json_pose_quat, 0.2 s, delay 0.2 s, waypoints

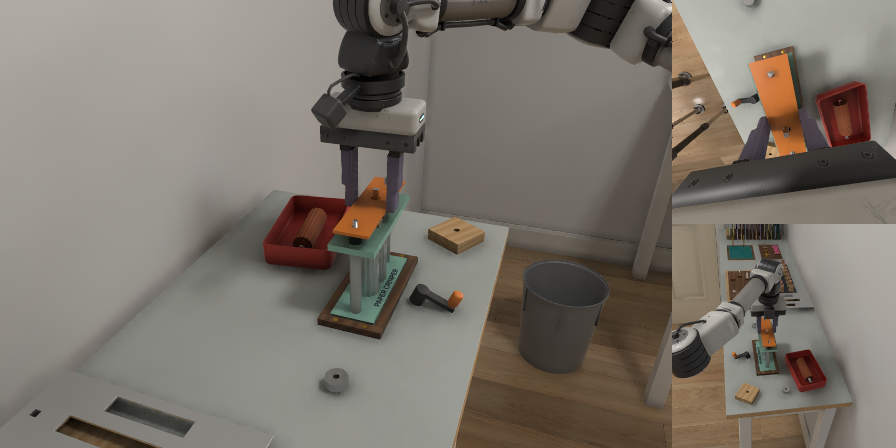R 733 179 139, 0 0 -100, 99 16 0, 41. Base. Camera 449 726 451, 46 -74 -49, -86 -51 -2
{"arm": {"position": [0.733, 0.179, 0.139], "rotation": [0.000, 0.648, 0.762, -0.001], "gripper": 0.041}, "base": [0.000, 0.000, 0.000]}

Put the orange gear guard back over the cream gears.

{"arm": {"position": [0.732, 0.179, 0.135], "rotation": [0.001, 0.647, 0.762, 0.000], "gripper": 0.054}}
